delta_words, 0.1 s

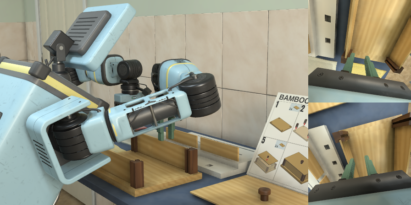R 32 365 1458, 0 100 -1, -82 -1 -57, 31. L -94 366 1638, -1 100 -1, -82 -1 -57, 31. Base. Camera 503, 0 17 99, 100 2 0

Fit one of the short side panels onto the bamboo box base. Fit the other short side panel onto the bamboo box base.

R right 34 down 1 away 30 tipaway 0 L right 35 away 30 tipaway 0 B500500500
